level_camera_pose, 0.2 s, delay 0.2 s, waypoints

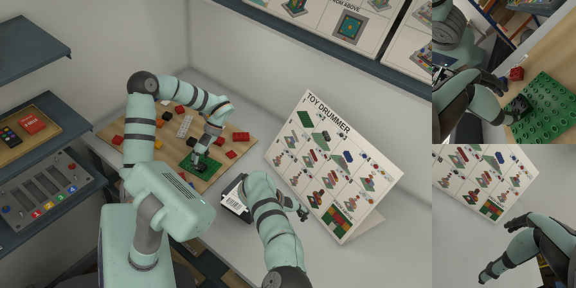R 195 954 620, 0 100 0, 98 0 22, 81, tips 13 -10 103, 18 89 104, 3 90 105. L -41 1078 936, 0 100 0, 57 0 82, 41, tips 12 -12 104, 18 -66 105, 3 -66 105. Base. Camera 1140, 1 73 69, 100 -1 0
R549739405500600500598500522081t500500500i500500500m500500500 L490769484500600500557500582041t500500500i500500500m500500500 B500500500

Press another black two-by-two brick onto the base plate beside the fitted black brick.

L490766484500600500557500582042t500501500
